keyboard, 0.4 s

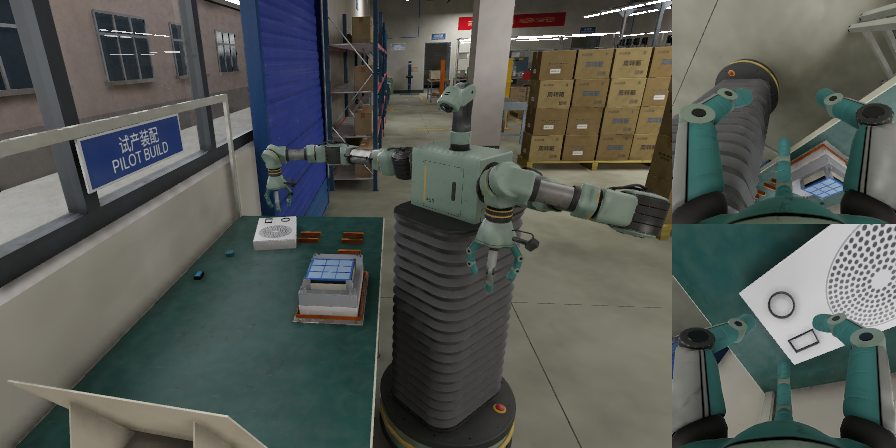R -280 614 1816, 4 100 3, -84 5 -54, 73, tips 0 -44 146, 39 22 146, -39 22 146. L 361 501 900, 0 100 0, -41 0 -91, 80, tips 0 48 146, 41 -24 146, -41 -24 146. Base. Camera 1545, -1 36 93, 100 3 0

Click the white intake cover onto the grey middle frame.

R> d1 w2 x1 L> d1 r1 w2 B 8 6 1.7
